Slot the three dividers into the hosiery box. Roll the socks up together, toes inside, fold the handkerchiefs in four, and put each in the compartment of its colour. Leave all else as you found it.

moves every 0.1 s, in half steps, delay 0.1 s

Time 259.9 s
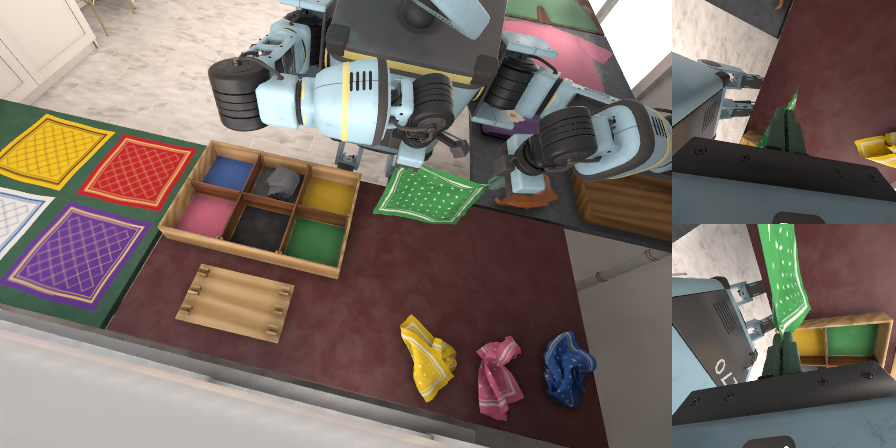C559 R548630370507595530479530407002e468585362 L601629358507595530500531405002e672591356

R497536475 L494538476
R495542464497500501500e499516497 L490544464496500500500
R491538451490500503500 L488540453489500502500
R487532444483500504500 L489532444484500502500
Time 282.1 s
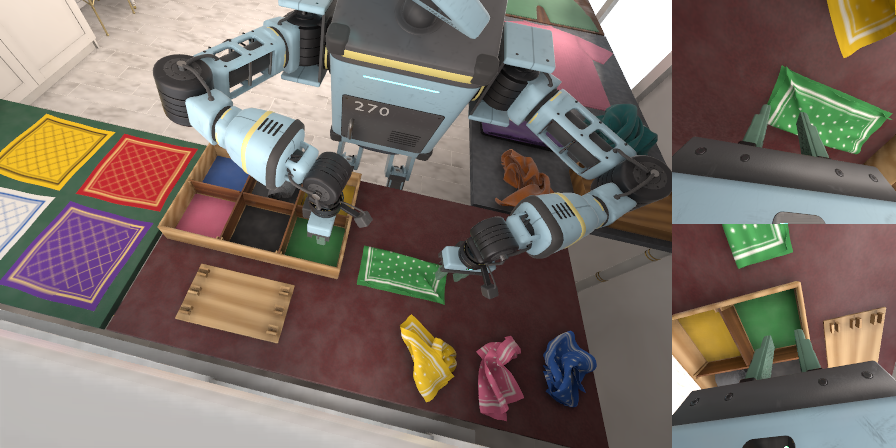C559 R504660338500600501478501402030e439595374 L588682322496600501400496507038e661610346

R434498526498500499500 L502520507501520503500
R432500525 L501522503499518502500
R432500525 L503532503500512500500
R436500522501500503500e459496551 L500542504500504500497
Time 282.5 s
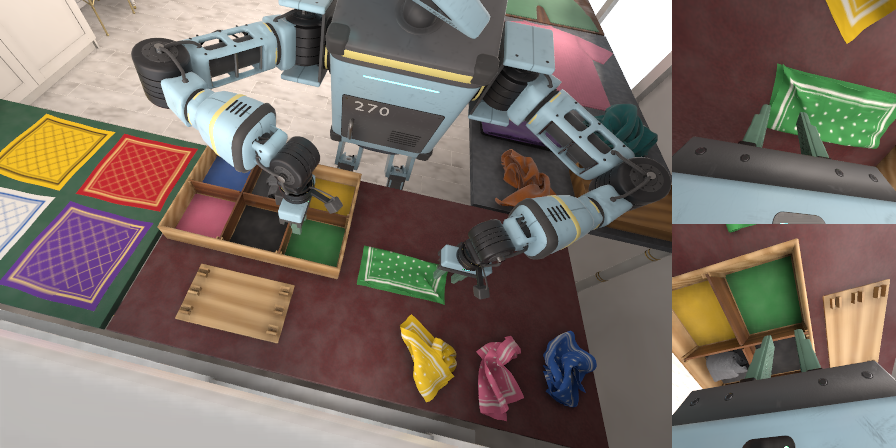C559 R489659344501600500479500402030e426595386 L588686323495600501402495521038e661612347

R446500518 L501540503500500500497
R463500514 L502528501
R480500507 L500514500
hold
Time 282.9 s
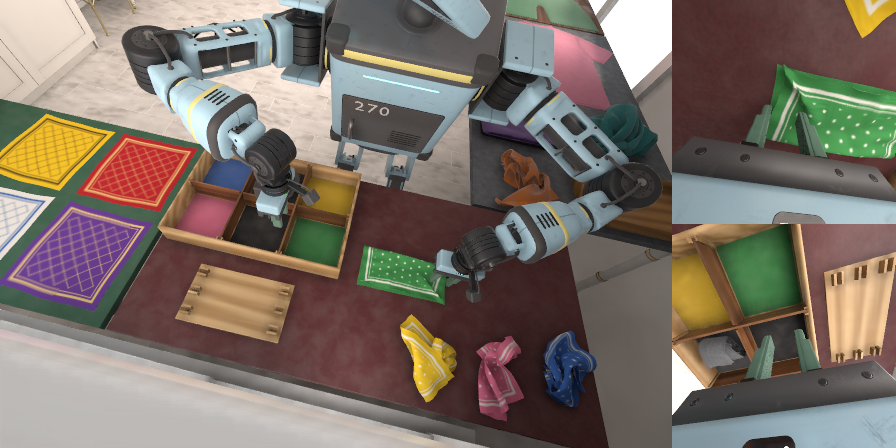C559 R479659348500600500479500402030e419595396 L588694323495600502403495522035e660616346

hold
hold
L501504498
L500510494
L500512494
